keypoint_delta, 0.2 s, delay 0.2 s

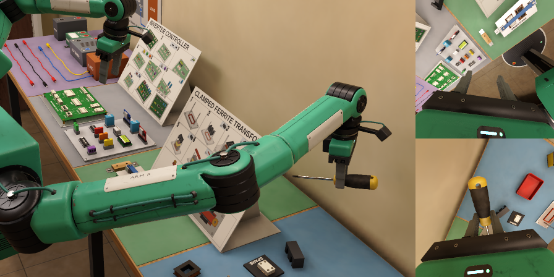R 362 703 1085, 13 99 -4, -37 1 -93, 26. L -247 613 1438, -17 98 6, -34 0 -94, 59. Camera 922, 3 49 87, 100 -6 0

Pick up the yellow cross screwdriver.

R436410508505495498547494544 L495476463463493582545493514
